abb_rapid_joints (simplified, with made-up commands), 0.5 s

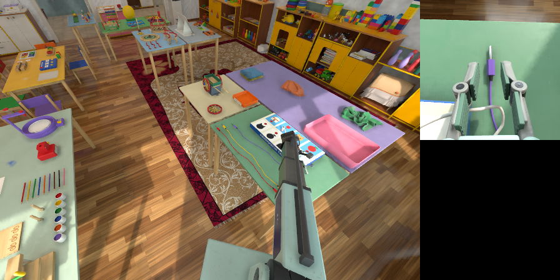R joints 9 73 149 138 -38 -101 -54, 642 -231 74, -50 -54 -68, -73 68 0, 28. Torso joints 696. Base. Camera 31 187 944, 64 15 -75, 22 -98 0
MoveAbsJ [8.7,73.1,148.9,137.7,-38.3,-101.3,-53.9], v10, fine, tool0;
g_MoveTo 28.1;
Set_torso [696.5];
Set_base [0.0,0.0,0.0];

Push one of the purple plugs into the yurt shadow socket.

MoveAbsJ [9.8,69.0,152.7,141.7,-38.4,-97.4,-52.2], v150, fine, tool0;
Set_base [-0.1,0.1,0.0];
